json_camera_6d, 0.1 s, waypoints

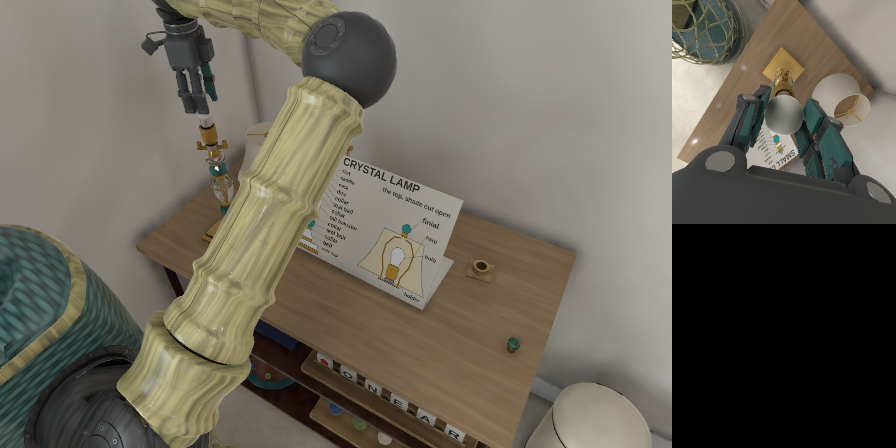R -293 -270 1014, 2 70 71, 14 -71 69, 42. Base. Camera 943, -3 -70 -71
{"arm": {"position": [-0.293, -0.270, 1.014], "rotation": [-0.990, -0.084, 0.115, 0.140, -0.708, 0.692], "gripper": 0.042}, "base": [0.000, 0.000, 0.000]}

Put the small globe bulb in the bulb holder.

{"arm": {"position": [-0.294, -0.266, 1.017], "rotation": [-0.989, -0.085, 0.120, 0.145, -0.704, 0.695], "gripper": 0.038}, "base": [0.000, 0.000, 0.000]}
